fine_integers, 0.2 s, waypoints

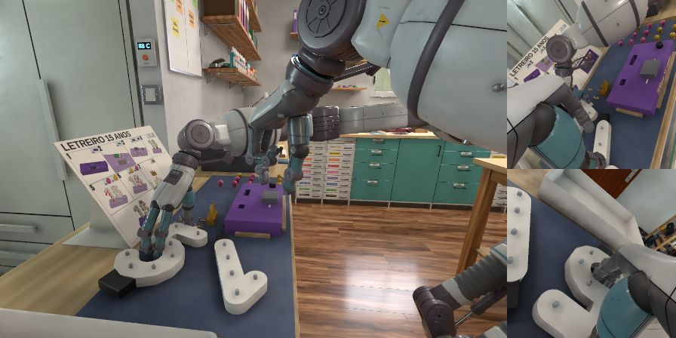R 944 222 42, 13 -1 -99, 21 98 2, 104, tips 21 -4 153, 32 122 155, 10 119 154. L 696 302 221, 1 0 -100, -77 64 -1, 21, tips 21 -30 154, 22 -87 155, 9 -55 93. Base. Camera 683 716 354, 12 -96 -27, -99 -13 0
94436,22178,4162,3199,29971,120,10410,2105,-357,15329,3245,12241,15537,951,11946,15444,69578,30229,22122,-13225,28388,-41,2061,2138,-2957,15383,2241,-8662,15495,895,-5453,9275,0,0,0

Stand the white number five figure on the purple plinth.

94337,22182,5462,3181,29967,149,8957,2158,1688,15509,3263,11480,15679,837,10846,15437,69532,30209,22168,-13222,28383,-42,2067,2144,-2992,15342,2234,-8663,15496,892,-5468,9280,-3,2,0
